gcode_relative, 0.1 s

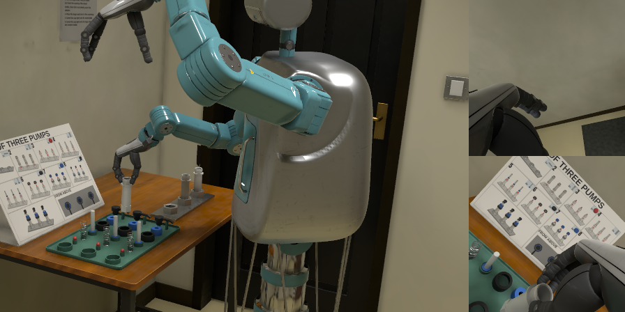R 432 -353 165, 0 0 -100, 87 -49 0, 20, tips 15 29 124, 22 64 125, 4 64 125. L 433 224 605, 0 0 -100, -100 0 0, 96, tips 15 12 123, 21 -106 124, 4 -106 125. Base. Camera 357 1535 761, -13 -96 -26, -99 11 7

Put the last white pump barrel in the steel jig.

T1 G91 G1 X-16.0 Y-16.2 Z-1.1 A0.0 B0.0 C0.0 S4.9
